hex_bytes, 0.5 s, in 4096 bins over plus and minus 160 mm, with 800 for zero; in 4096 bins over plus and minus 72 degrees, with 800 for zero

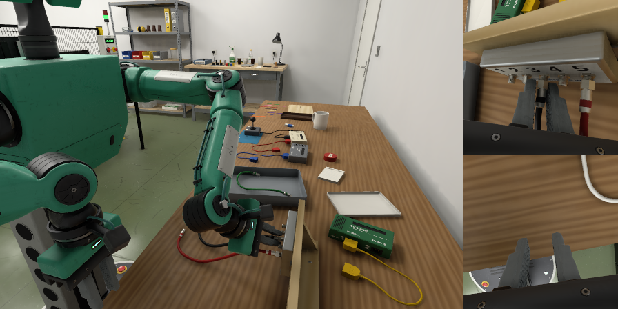R -212 385 298, 9 100 -3, -33 0 -94, 26. L 101 429 473, 71 62 34, -22 65 -73, 13. Base. Camera 511, 0 41 91, 100 0 0

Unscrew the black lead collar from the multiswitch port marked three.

7FF7FC7FE800800800C2E7F37FD8175C87FF66AEE0800800800
